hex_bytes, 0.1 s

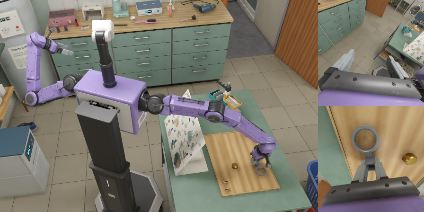R 509 1382 932, -5 98 17, -95 0 -31, 25. L -601 1000 1517, 68 62 39, 56 -10 -82, 94. Base. Camera 1419, -2 70 71, 100 3 0

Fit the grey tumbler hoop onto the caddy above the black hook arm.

7167FE7768277FF8BDD6D800800800800800800000800800800
